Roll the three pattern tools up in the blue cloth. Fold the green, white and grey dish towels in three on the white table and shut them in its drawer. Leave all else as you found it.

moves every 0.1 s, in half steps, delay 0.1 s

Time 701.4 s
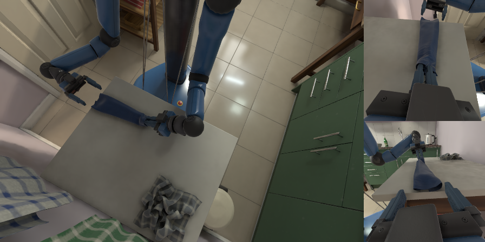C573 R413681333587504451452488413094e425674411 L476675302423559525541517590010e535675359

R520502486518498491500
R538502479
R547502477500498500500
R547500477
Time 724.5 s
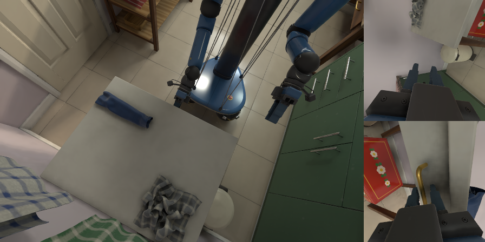C573 R504707321460547421479411458028e547647438 L597645295461550423522587545030e652645407

hold
R500500500
hold
hold
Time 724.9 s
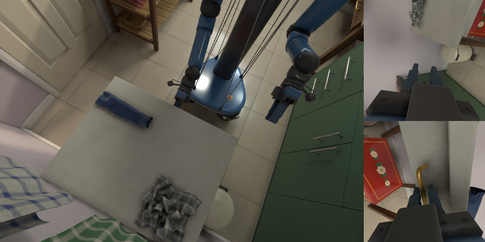C573 R505707321460547421479411458015e547647438 L597645295461550423522587545030e652645407

hold
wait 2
R501496502
R502496504
R504496509
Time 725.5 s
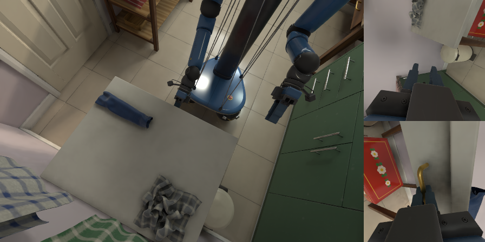C573 R505707321460547421479412458010e547647438 L597645295461550423522587545030e652645407

R508496516
R511496523
R514496529
R519496540
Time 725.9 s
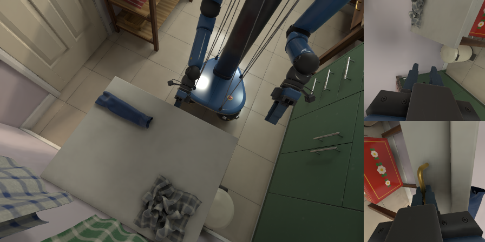C573 R505707322460546421479411458010e548647439 L596645294461550423522586545030e652645407

R527496551
R532496560
R531498565
R531498565
